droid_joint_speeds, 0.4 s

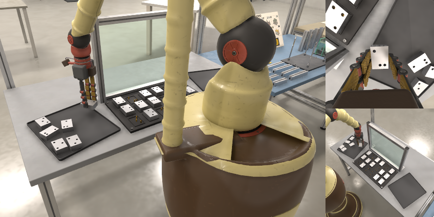R joints -34 39 33 72 0 35 156, 567 362 76, 0 0 -100, -85 53 0, 41. Torso joints 358. Base. Camera -433 364 648, 80 -28 -54, -31 -95 4

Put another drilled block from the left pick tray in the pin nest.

[0.18, -0.15, 0.07, 0.16, 0.00, -0.08, -1.58, 0.76, 0.000, 0.000, 0.000, 0.000]
